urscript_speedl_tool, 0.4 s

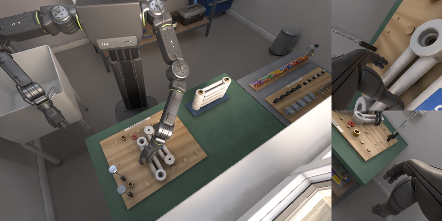R -495 732 387, 0 100 0, 68 0 -73, 54, tips 12 6 104, 20 73 106, 5 72 105, -9 34 56, -18 33 50. L -64 828 242, 11 98 -18, 85 0 53, 78, tips 12 4 105, 20 -86 105, 5 -86 106, -8 -34 56, -18 -33 49. Base. Camera 1642, 2 84 54, 100 -2 0

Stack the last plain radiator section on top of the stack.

speedl(in_tool([0.000, 0.000, 0.000, 0.00, 0.00, 0.00]), a=5) # right
rq_move(84) # right
set_thumb([0.000, 0.000, 0.000]) # right
set_index([0.000, 0.000, 0.000]) # right
set_middle([0.000, 0.000, 0.000]) # right
set_ring([0.000, 0.000, 0.000]) # right
set_little([0.000, 0.000, 0.000]) # right
speedl(in_tool([-0.002, 0.001, 0.002, 0.00, 0.00, 0.00]), a=5) # left
rq_move(2) # left
set_thumb([0.003, 0.004, 0.000]) # left
set_index([0.000, 0.000, 0.000]) # left
set_middle([0.000, 0.000, 0.000]) # left
set_ring([0.000, 0.000, 0.000]) # left
set_little([0.000, 0.000, 0.000]) # left
set_base([0.000, 0.000, 0.002])
